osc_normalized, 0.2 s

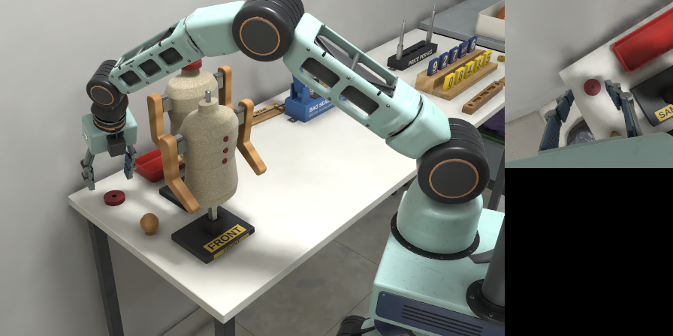R 718 -17 76, 29 -21 -93, -60 -80 -1, 74. Camera 28 842 799, 31 -77 -55, -92 -38 1

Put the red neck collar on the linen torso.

[0.006, -0.031, -0.099, 0.001, 0.006, -0.022, -0.07]
